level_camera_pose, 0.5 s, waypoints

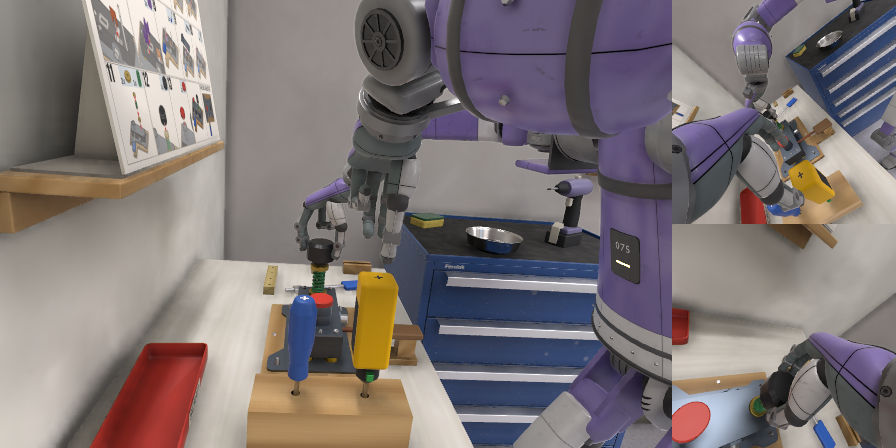R -8 243 722, 0 100 -1, -82 0 58, 52, tips 15 13 125, 24 80 125, 6 80 126, -10 40 66. L 63 130 440, 0 100 0, 6 0 -100, 66, tips 15 -6 124, 24 -87 125, 6 -87 125, -10 -40 66. Base. Camera 403, 2 26 96, 100 -9 0
R498561430500600499418500558052t500500500i500500500m500500500r500500500 L516533360500600500506500400066t500500500i500500500m500500500r500500500 B500500500

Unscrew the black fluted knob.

R498561430500600500447500585033t500505499i499496500m500495499 L516533360500600500506500400067
